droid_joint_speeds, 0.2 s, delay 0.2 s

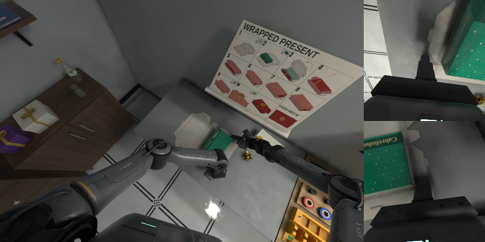R joints 63 45 -125 68 3 13 -117, 528 -288 25, 38 49 -78, 85 -51 10, 0. L joints 45 -16 -100 58 -67 -37 43, 265 -152 19, 0 0 -100, 89 -45 0, 0. Torso joints 582. Base. Camera 216 14 890, 37 9 -92, 24 -97 0

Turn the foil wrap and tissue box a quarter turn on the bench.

[-0.03, -0.02, 0.00, -0.04, 0.01, 0.02, 0.00, 1.00, -0.01, -0.02, -0.01, -0.04, 0.03, 0.01, -0.02, 1.00, -0.002, 0.000, 0.000, 0.00]
